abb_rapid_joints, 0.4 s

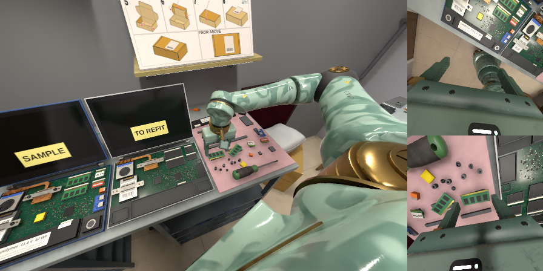R joints 98 67 -103 127 -127 95 51, 390 -286 46, 0 0 -100, 32 95 0, 73. L joints 136 61 -103 117 157 -123 99, 401 284 272, 0 0 -100, 0 -100 0, 110. Torso joints 293. Base. Head -36 46. Camera 149 -47 479, 56 -41 -72, -59 -81 0
T_ROB_R: MoveAbsJ [98.0,66.9,-102.6,126.5,-127.2,94.9,50.9], vmax, fine, tool0;
T_ROB_R: g_MoveTo 72.7;
T_ROB_L: MoveAbsJ [136.3,61.4,-103.4,117.2,157.4,-123.4,98.7], vmax, fine, tool0;
T_ROB_L: g_MoveTo 110.0;
Set_torso [292.7];
Set_base [0.0,0.0,0.0];
Set_head [-35.9,46.0];

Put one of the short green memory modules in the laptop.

T_ROB_R: MoveAbsJ [95.8,66.3,-103.2,125.9,-128.5,92.9,52.1], vmax, fine, tool0;
Set_head [-35.8,46.0];
